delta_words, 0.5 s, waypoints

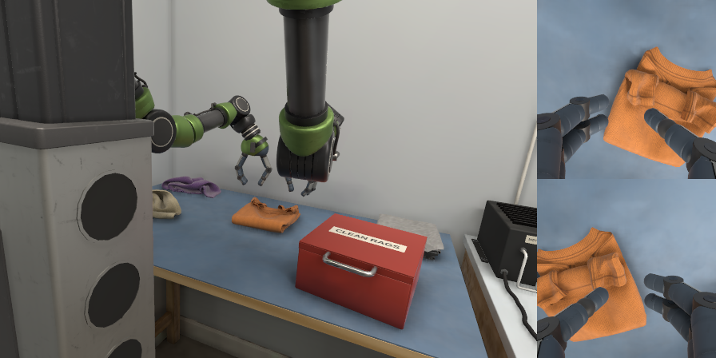R 116 282 985, 0 100 0, 78 0 -62, 37, tips 0 -28 146, 12 26 146, -12 26 147. L -33 282 1050, -1 100 0, 99 1 -14, 36, tips 0 27 146, 12 -26 147, -12 -26 147. Base. Camera 397, 2 25 97, 100 -7 0

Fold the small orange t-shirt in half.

R left 12 near 2 tipaway 4 cw 6 tipleft 2 open 4t500498500i500502500m500502500 L right 6 down 1 near 10 tipaway 1 ccw 6 tipright 4 open 4t500502500i500498500m500498500
